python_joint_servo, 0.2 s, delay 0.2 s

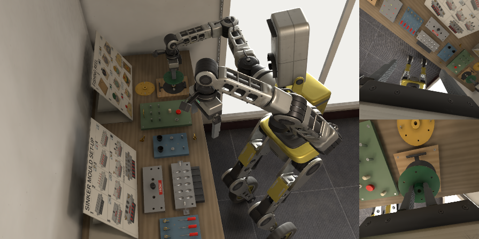R joints 83 113 -88 101 -88 85 -170, 227 -582 921, 0 0 -100, -37 -93 0, 23. L joints 143 -5 -125 35 -30 115 -144, 446 40 1303, 0 0 -100, 0 -100 0, 110. Torso joints 389. Base. Camera 861 649 2166, -31 -58 -76, -86 50 -3
right.servo_j([1.448, 1.980, -1.539, 1.770, -1.535, 1.483, -2.969])
right.gripper.move(0.023)
left.servo_j([2.498, -0.082, -2.176, 0.605, -0.531, 2.014, -2.509])
left.gripper.move(0.110)
torso.move(0.389)
base.move(0.000, 0.000, 0.000)

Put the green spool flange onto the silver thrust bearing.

right.servo_j([1.441, 1.972, -1.557, 1.749, -1.536, 1.460, -2.983])
right.gripper.move(0.000)
left.servo_j([2.499, -0.080, -2.176, 0.607, -0.531, 2.013, -2.509])
